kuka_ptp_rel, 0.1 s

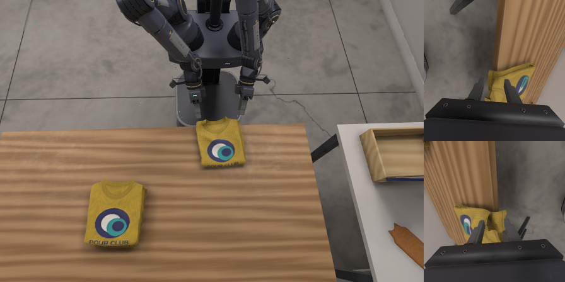R joints 0 42 15 133 -140 39 47, 443 -102 853, 60 12 -79, -80 0 -60, 43. L joints -57 55 -47 135 -18 -29 -47, 433 93 853, 60 -12 -79, 80 0 60, 43. Torso joints 508. Base. Camera 988 -138 1892, -36 8 -93, 6 100 6

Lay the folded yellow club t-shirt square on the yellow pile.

R: PTP_REL {A1 0.72, A2 -0.30, A3 0.88, A4 2.82, A5 -2.36, A6 3.47, A7 2.17}
R: GRIP(48.1)
L: PTP_REL {A1 -1.52, A2 0.57, A3 -1.07, A4 2.33, A5 1.73, A6 -3.22, A7 -0.73}
L: GRIP(47.3)
